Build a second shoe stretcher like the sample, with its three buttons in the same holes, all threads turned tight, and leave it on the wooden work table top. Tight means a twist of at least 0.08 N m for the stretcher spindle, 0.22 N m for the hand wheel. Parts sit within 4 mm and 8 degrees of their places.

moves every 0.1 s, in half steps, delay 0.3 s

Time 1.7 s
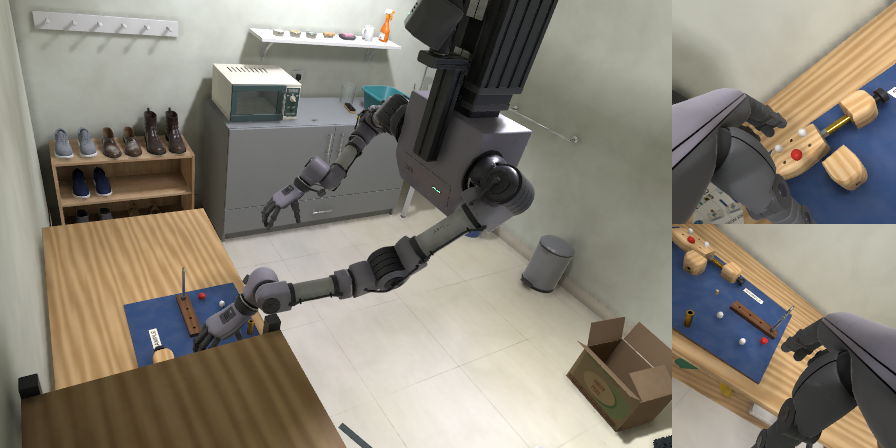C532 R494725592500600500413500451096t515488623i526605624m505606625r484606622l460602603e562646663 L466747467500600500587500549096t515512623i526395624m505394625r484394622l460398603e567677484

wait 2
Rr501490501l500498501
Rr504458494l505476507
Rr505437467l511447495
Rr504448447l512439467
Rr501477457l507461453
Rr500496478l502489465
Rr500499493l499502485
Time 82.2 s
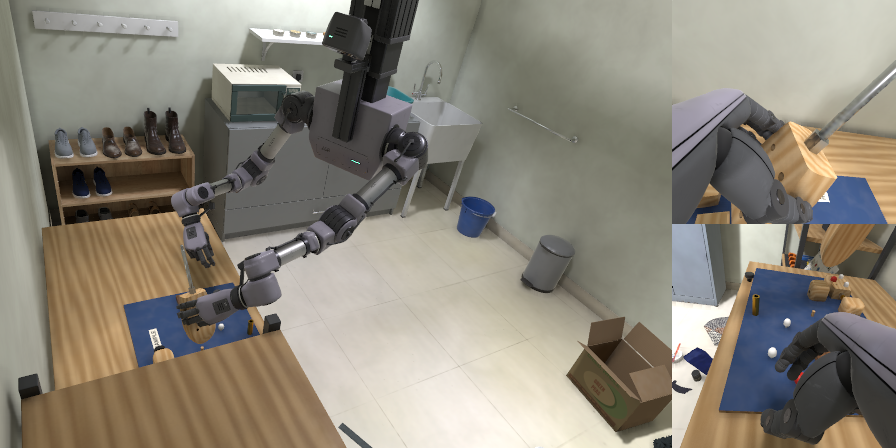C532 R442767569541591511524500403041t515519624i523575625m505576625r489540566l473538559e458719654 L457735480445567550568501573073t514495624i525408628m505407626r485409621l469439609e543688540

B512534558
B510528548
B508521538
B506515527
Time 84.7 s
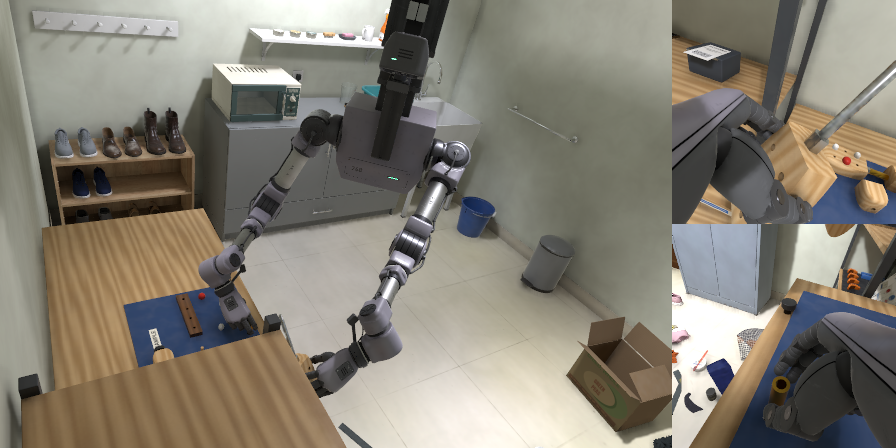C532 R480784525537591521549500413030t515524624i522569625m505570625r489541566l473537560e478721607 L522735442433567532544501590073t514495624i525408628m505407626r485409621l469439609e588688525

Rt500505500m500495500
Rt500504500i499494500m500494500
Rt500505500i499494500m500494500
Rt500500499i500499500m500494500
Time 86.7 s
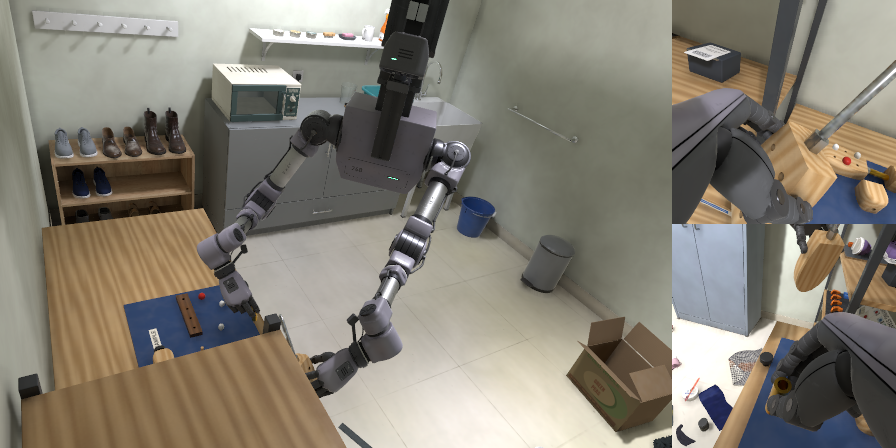C532 R483749508546588514542492410010t515533624i521558625m505558625r488542557l473539552e471717598 L522735442433567532544501590073t514495624i525408628m505407626r485409621l469439609e588688525

R512400426493510487500
R514400426493510487500
R514402426495510487500
R514402426495510487500
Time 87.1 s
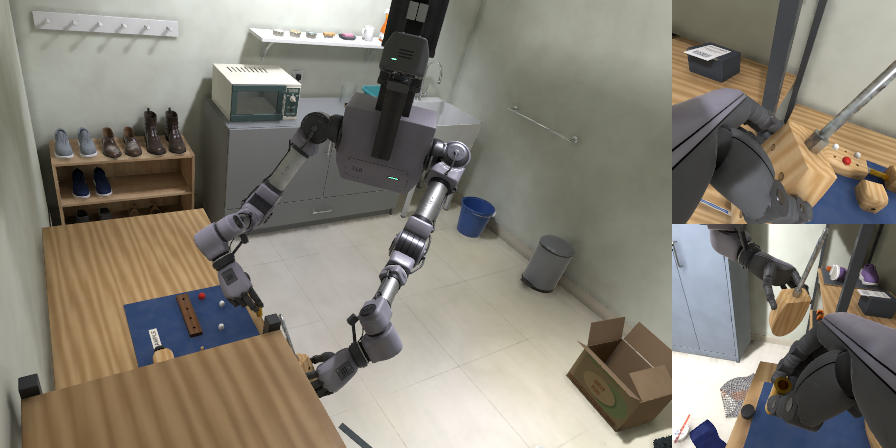C532 R487727491556583508535485407010t515533624i521558625m505558625r488542556l472539552e472713583 L522735442433567532544501590073t514495624i525408628m505407626r485409621l469439609e588688525

R513398424493510487500
R514400426493510487500
R514402428493510487500
R514408428494510489500
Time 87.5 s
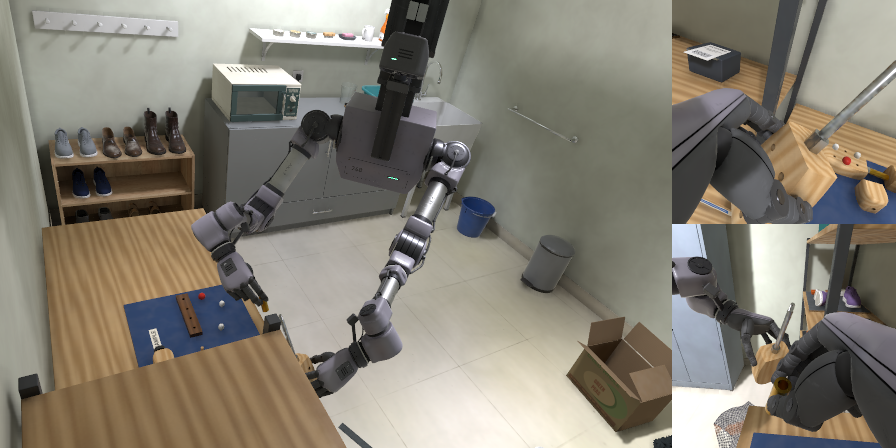C532 R490705475564577500526479406010t515533624i521558625m505558625r488542556l472539552e475705566 L522735442433567532544501590073t514495624i525408628m505407626r485409621l469439609e588688525

R520444437496508491500t503517495r500501500l500501499
R524488455497506495500
R518508478
hold
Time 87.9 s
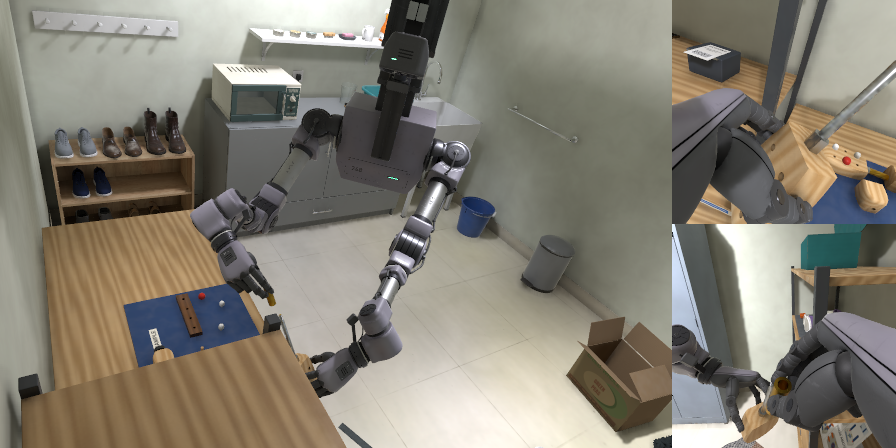C532 R494684459570571492517473405010t515533624i521558625m505558625r488542556l472539551e479695552 L522735442433567532544501590073t514495624i525408628m505407626r485409621l469439609e588688525

hold
hold
hold
hold
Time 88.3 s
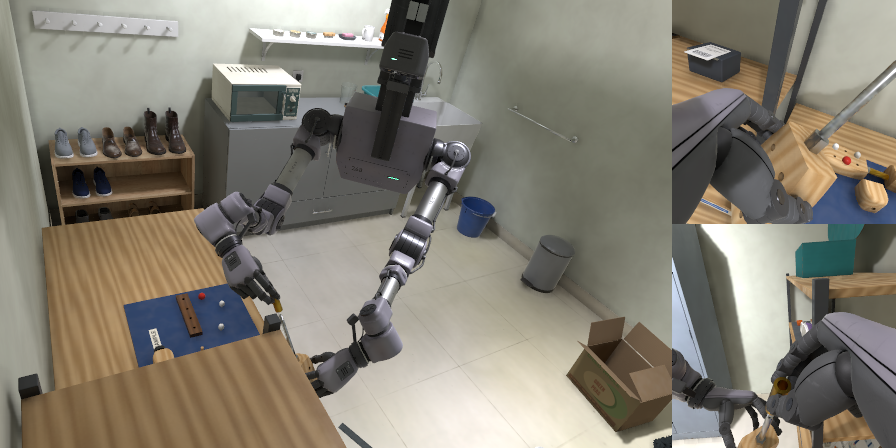C532 R497684454571569490515472405010t515533624i521558625m505558625r488543556l472540551e482695550 L522735442433567532544501590073t514495624i525408628m505407626r485409621l469439609e588688525

R498498500
hold
R498500500
hold
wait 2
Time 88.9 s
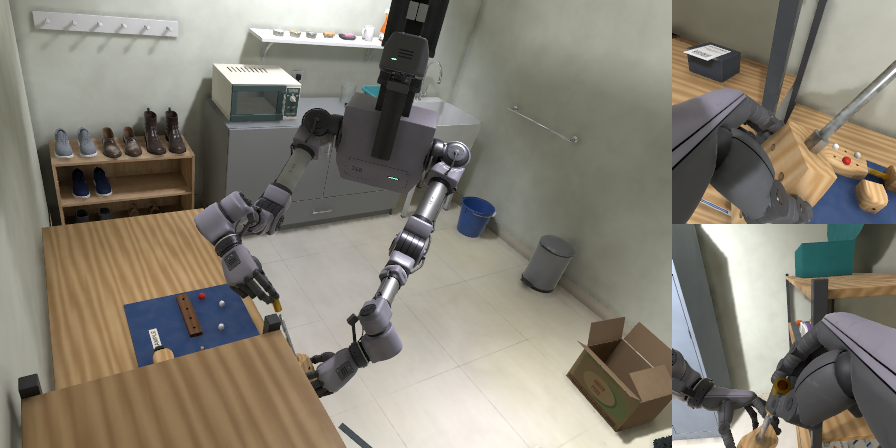C532 R496684454571569490515472405010t515533624i521558625m505558625r488543556l472540551e482695550 L522735442433567532544501590073t514495624i525408628m505407626r485409621l469439609e588688525

R502502500
R504504499498502498500
R506508499
R506508499498500500500
R505508497
R503508495498502500500
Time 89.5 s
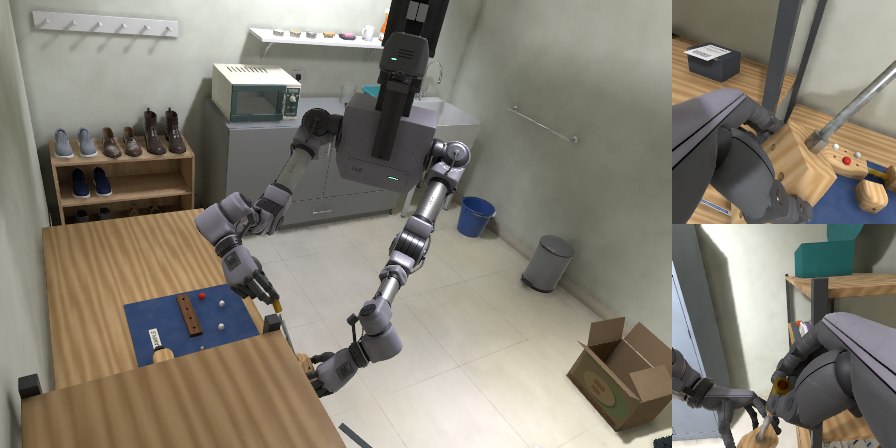C532 R497685454572569489514471405010t515533624i521558625m505558625r488543556l472540551e482696551 L522735442433567532544501590073t514495624i525408628m505407626r485409621l469439609e588688525

R504510497
R504510497
R504508497
R504508497
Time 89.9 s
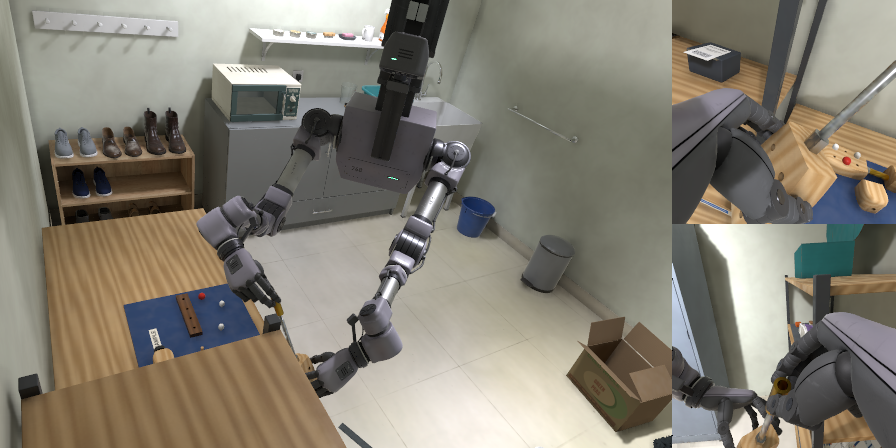C532 R498687454571569488513469406010t515533624i521558625m505558625r488543556l472540551e484697552 L522735442433567532544501590073t514495624i525408628m505407626r485409621l469439609e588688525

R504506497
hold
hold
hold
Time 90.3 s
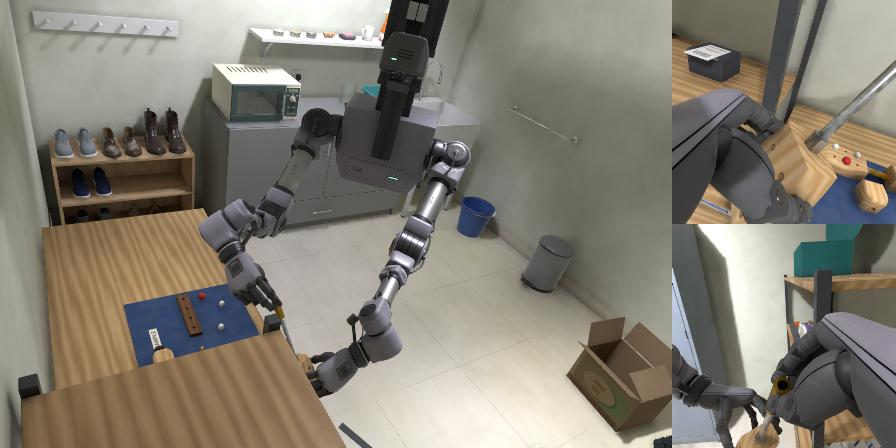C532 R499690453571569488513470406010t515533624i521558625m505558625r488543556l472540551e485698552 L522735442433567532544501590073t514495624i525408628m505407626r485409621l469439609e588688525

R511522496
R520546490
R526558487500500502500
R528560486
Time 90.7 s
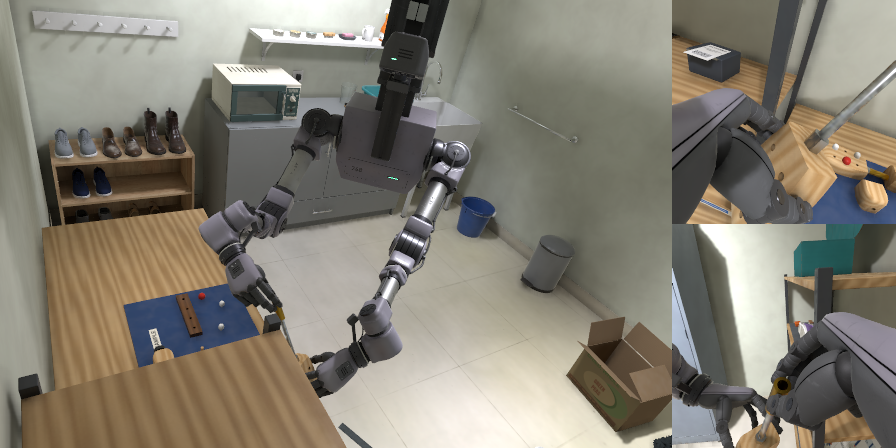C532 R500691453571569488513469406010t515533624i521558625m505558625r488543556l472540551e486699552 L522735442433567532544501590073t514495624i525408628m505407626r485409621l469439609e588688525

R528562486
R526560487
R522548487t503518494i499491497m500493497
R516534491
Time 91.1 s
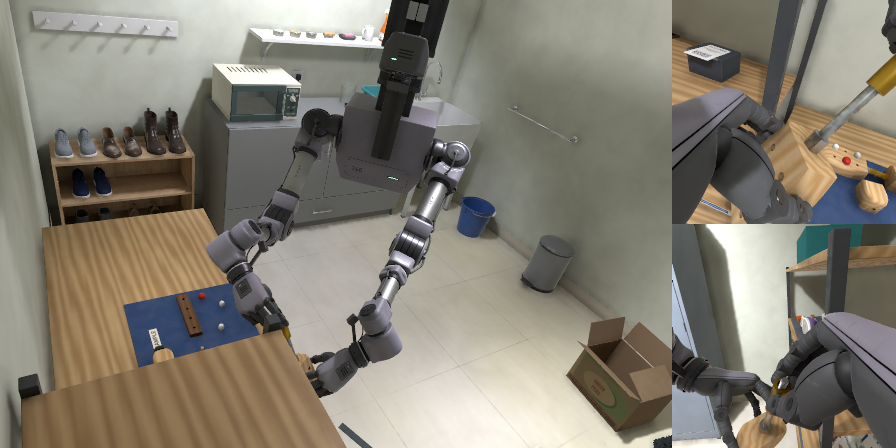C532 R506705450571570488514470406010t515533624i521558625m505558625r488543556l472540551e492701553 L522735442433567532544501590073t514495624i525408628m505407626r485409621l469439609e588688525

R511522494
R507518496
R504510497
hold
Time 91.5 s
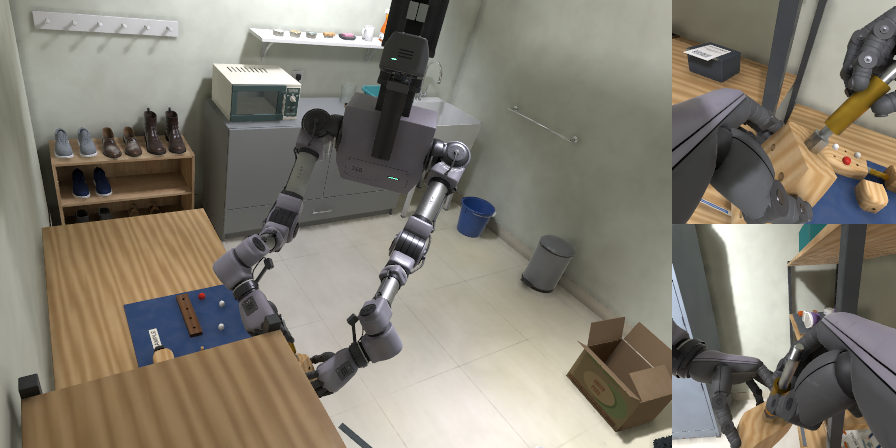C532 R510713448571570488513470406010t515533624i521559626m505558625r488543556l472540551e495702552 L522735442433567532544501590073t514495624i525408628m505407626r485409621l469439609e588688525

hold
Rt502513496i499492498m500494498
R498498500502502500500t501505499i500497499m500498499
Rt500499500i500500499m500501500
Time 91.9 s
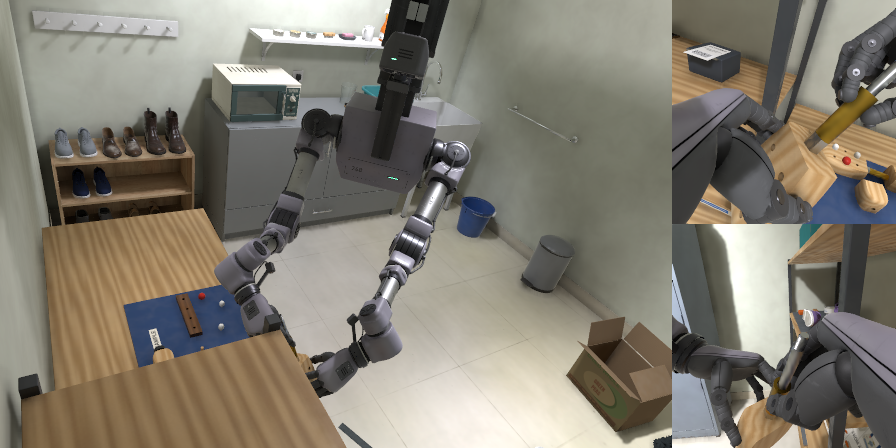C532 R510715448571570488513470406010t515533624i521559626m505558625r488543556l472540551e495702552 L522735442433567532544501590073t514495624i525408628m505407626r485409621l469439609e588688525

R500500498502502500500i500501500
R500500498502502500500t500499500i500501500m500501500
R494498499502502500500i500501500m500501500
R465494497t500498500i500503500m500503500
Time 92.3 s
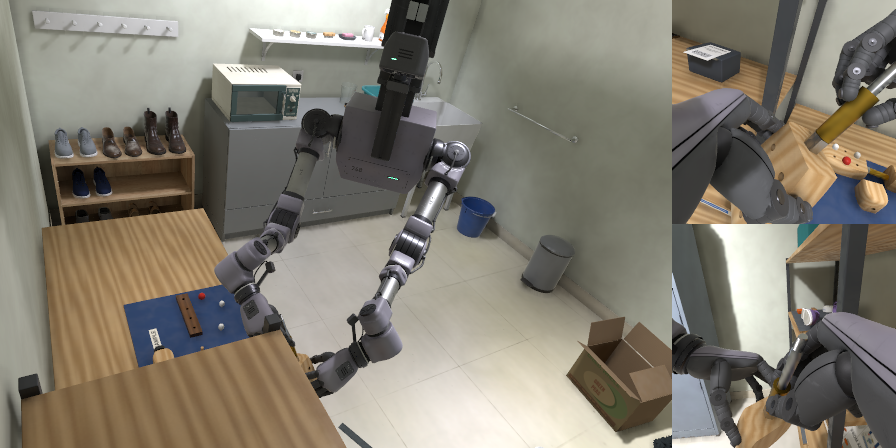C532 R510715448571570488512471405013t515531625i522560625m505559626r488543556l472540551e496703553 L522735442433567532544501590073t514495624i525408628m505407626r485409621l469439609e588688525

R432492495501500504500t500494500i501507500m500507500r500499503l500499502
R413512503499496516500t500490500i501510500m500510500r500498506l501498505
R416538517496492529500t500489500i501511500m500511500r500497507l501497506
R427564531492488542500t500489500i501510500m500511500r500498506l500498505
